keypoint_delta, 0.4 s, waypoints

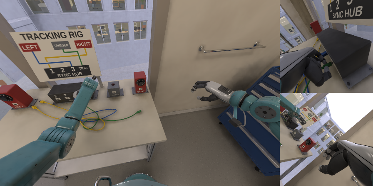R 283 354 337, -24 82 52, -50 -56 65, 29, tips 15 25 124, 24 69 125, 6 69 125. L -382 528 451, -5 95 30, 99 1 16, 0, tips 17 -39 105, 19 -60 107, 6 -45 62. Base. Head 0 46. Camera 571, 0 72 70, 100 0 0

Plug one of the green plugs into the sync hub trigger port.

R500500501498498502502503497t500500500i500500500m500500500 L500498513499499502499499502t503481486i504519487m500501501 B500500500
